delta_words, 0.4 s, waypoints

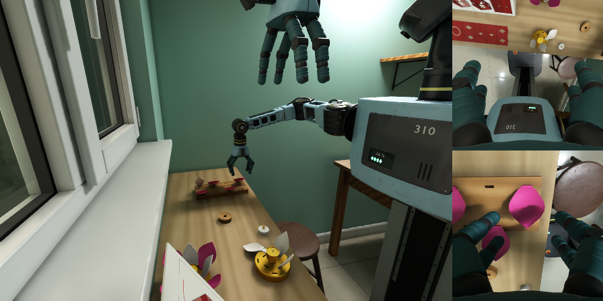R 60 398 940, 0 100 0, 98 0 22, 67, tips 19 -42 131, 19 41 131, -19 41 131, -19 -41 131. L 110 -13 391, 0 100 0, -29 0 96, 112, tips 19 66 131, 19 -66 131, -19 -66 131, -19 66 131. Base. Camera 498, -1 30 95, 100 3 0

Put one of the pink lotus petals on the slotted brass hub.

R left 1 down 44 near 1 tipaway 0 open 1t500500500i500501500m500500500r500500500 L right 0
